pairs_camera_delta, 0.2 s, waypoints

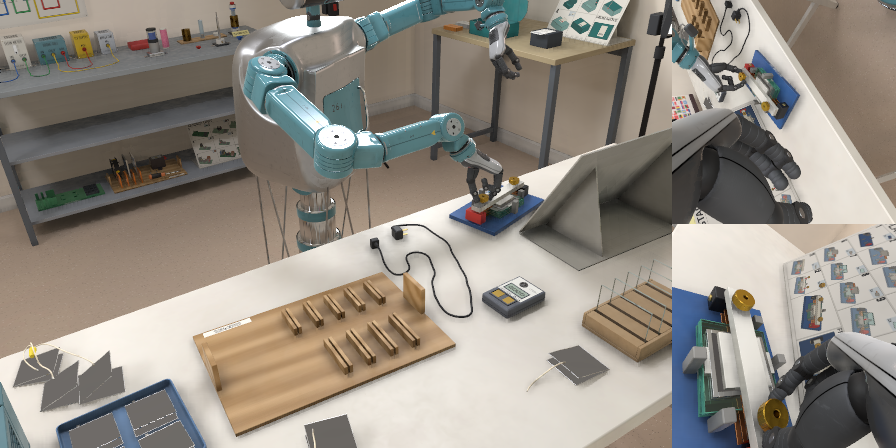R 372 -68 1502, 6 86 50, 100 -3 -6, 9, tips 9 30 124, 22 64 125, 6 44 69. L 528 -451 1750, 72 64 29, 46 -74 50, 22, tips 15 -28 124, 24 -65 125, 7 -66 125. Base. Camera 785, -6 -86 -50

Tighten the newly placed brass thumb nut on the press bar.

R: position x=+0 y=+0 z=+0 grip=-9 thumb thumb_x=+9 thumb_y=+9 thumb_z=-3 index index_x=-4 index_y=-8 index_z=-3 middle middle_x=+0 middle_y=+0 middle_z=-1 | L: position x=+0 y=+0 z=+0 grip=-1 thumb thumb_x=+0 thumb_y=+0 thumb_z=+0 index index_x=+0 index_y=+1 index_z=+0 middle middle_x=+0 middle_y=+1 middle_z=+0
